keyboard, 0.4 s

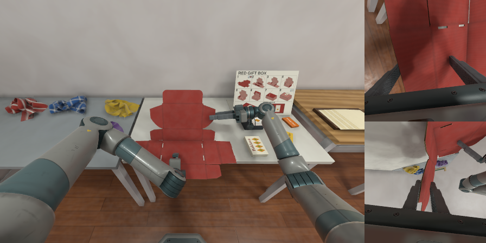R 161 484 550, -95 26 15, -24 -35 -91, 26. L -31 665 346, 0 78 62, -1 -62 78, 128. Base. Head 0 43. Camera 1437, 0 69 73, 100 0 0

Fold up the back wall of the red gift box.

R> d34 f5 s6 i22 q12 l9
